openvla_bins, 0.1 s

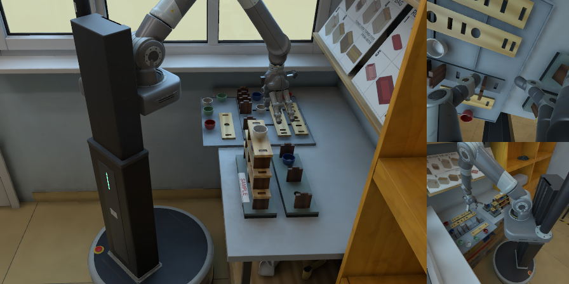R 247 -145 1725, -2 82 57, 33 54 -77, 63, tips 0 -44 176, 30 123 159, 0 42 178, -30 125 157. Base. Camera 1015, 1 -82 -58

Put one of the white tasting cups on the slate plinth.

125 119 147 127 139 136 105 128 128 128 128 128 128 128 128 128 128 128 128 128 128 128
